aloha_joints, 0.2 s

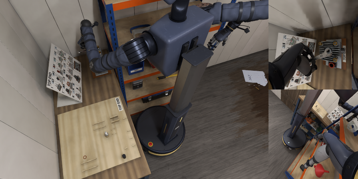R joints 72 143 -118 115 124 -70 -132, 18 -467 242, 0 0 -100, 13 99 0, 96, tips 15 -12 123, 21 106 124, 4 106 125, -13 107 122, -28 104 102. L joints 43 26 -28 78 22 -101 33, 596 300 227, -39 3 -92, -86 -37 35, 2, tips 17 -34 106, 18 -57 109, 6 -45 63, -10 -43 56, -22 -42 51. Torso joints 933. Base. Camera -416 558 1135, 47 -30 -83, -58 -81 -4
[0.753, 0.452, -0.490, 1.363, 0.375, -1.755, 0.584, 0.02, 0.017, -0.034, 0.106, 0.018, -0.057, 0.109, 0.006, -0.045, 0.063, -0.010, -0.043, 0.056, -0.022, -0.042, 0.051, 1.258, 2.493, -2.061, 2.011, 2.155, -1.215, -2.305, 1.00, 0.015, -0.012, 0.123, 0.021, 0.106, 0.124, 0.004, 0.106, 0.125, -0.013, 0.107, 0.122, -0.028, 0.104, 0.102, 0.933, 0.000, 0.000, 0.000]

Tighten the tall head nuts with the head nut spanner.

[0.645, 0.514, -0.428, 1.528, 0.370, -1.797, 0.688, 0.00, 0.018, -0.039, 0.103, 0.019, -0.050, 0.105, 0.006, -0.045, 0.063, -0.010, -0.043, 0.055, -0.021, -0.042, 0.052, 1.259, 2.492, -2.061, 2.010, 2.156, -1.216, -2.305, 1.00, 0.015, -0.012, 0.123, 0.021, 0.106, 0.124, 0.004, 0.106, 0.125, -0.013, 0.107, 0.122, -0.028, 0.104, 0.102, 0.933, 0.000, 0.000, 0.000]
